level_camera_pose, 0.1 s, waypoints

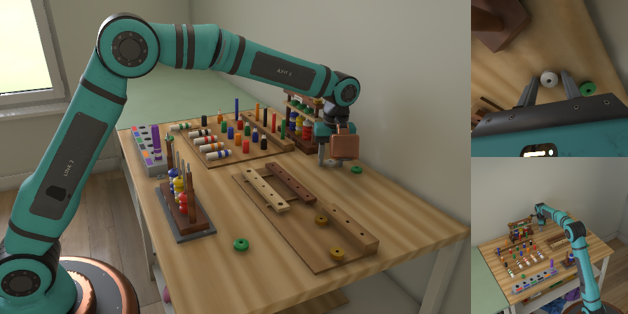R 278 486 922, 0 100 0, 100 0 -7, 46. Base. Camera 1258, -1 45 89, 100 1 0
R570621481500600500600500493046 B500500500

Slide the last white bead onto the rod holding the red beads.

R570622481500600500600500493006 B500499500
